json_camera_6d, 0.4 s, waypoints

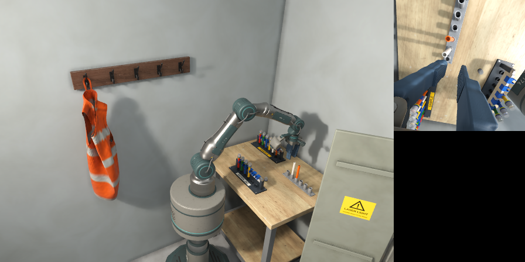R 597 167 1814, 0 87 49, -89 21 -39, 27. Base. Camera 1218, 0 -87 -49
{"arm": {"position": [0.597, 0.167, 1.814], "rotation": [0.448, 0.436, -0.780, -0.894, 0.215, -0.393], "gripper": 0.027}, "base": [0.000, 0.000, 0.000]}

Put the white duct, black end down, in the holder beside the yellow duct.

{"arm": {"position": [0.633, 0.191, 1.829], "rotation": [0.449, 0.436, -0.780, -0.894, 0.231, -0.385], "gripper": 0.027}, "base": [0.000, 0.000, 0.000]}
